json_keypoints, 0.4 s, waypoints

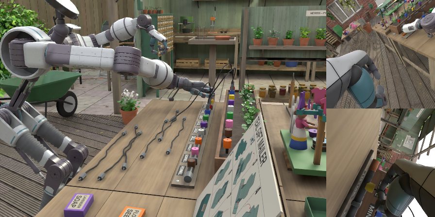R 916 180 76, 78 -59 -20, 61 79 1, 0, tips 25 43 134, 27 70 136, 9 56 78. L 529 618 234, -1 0 -100, -98 19 1, 9, tips 24 -37 133, 26 -80 135, 9 -54 93. Base. Camera 1034 -1515 499, -21 94 -28, 98 22 -1
{"right": {"points": [822.4, 250.9, 99.3, 909.9, 171.7, 75.5, 922.0, 187.6, 75.7], "thumb": [25.2, 43.4, 133.8], "index": [27.3, 69.9, 136.3], "middle": [8.8, 56.2, 78.5]}, "left": {"points": [530.0, 618.4, 354.4, 514.9, 621.1, 234.5, 543.8, 615.6, 234.3], "thumb": [23.8, -36.9, 133.1], "index": [26.0, -79.6, 135.0], "middle": [8.9, -53.9, 93.2]}, "base": [0.0, 0.0, 0.000]}

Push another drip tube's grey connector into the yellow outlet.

{"right": {"points": [824.5, 250.6, 95.1, 912.0, 171.4, 71.2, 924.1, 187.3, 71.2], "thumb": [30.1, 72.6, 114.9], "index": [33.1, 41.9, 114.4], "middle": [8.8, 56.2, 78.6]}, "left": {"points": [530.1, 618.2, 354.8, 514.7, 621.0, 234.9, 543.6, 615.4, 234.7], "thumb": [23.9, -36.5, 133.2], "index": [25.6, -79.4, 135.0], "middle": [8.9, -54.3, 92.5]}, "base": [-0.1, 0.0, 0.000]}
